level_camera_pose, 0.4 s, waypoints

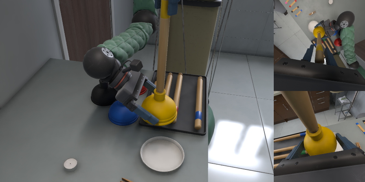R 61 490 559, 78 59 -19, -23 0 -97, 106. L 65 196 560, 0 100 0, -53 0 85, 37. Camera 632, 0 61 79, 100 0 0
R515623390578559481477500403106 L516549390500600500447500585037

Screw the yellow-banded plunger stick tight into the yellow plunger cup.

R515623390578559481477500403096 L516549390500600500402500520037
